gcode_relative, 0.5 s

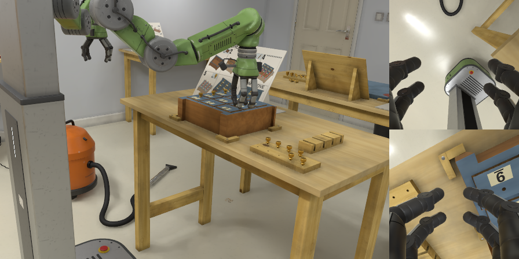R 467 -298 129, 0 1 -100, 40 91 1, 23, tips 18 -20 146, 18 19 147, -18 20 146, -18 -19 147. L 325 512 175, 0 0 -100, 64 -77 0, 83, tips 18 49 146, 18 -50 146, -18 -49 147, -18 50 147. Base. Camera -399 -1126 435, 59 74 -32, 79 -62 4

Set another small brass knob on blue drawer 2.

T1 G91 G1 X-19.3 Y-114.3 Z-3.8 A0.0 B0.3 C-10.6 S23.6
T2 G91 G1 X0.0 Y0.0 Z0.0 A0.0 B0.0 C0.0 S83.7
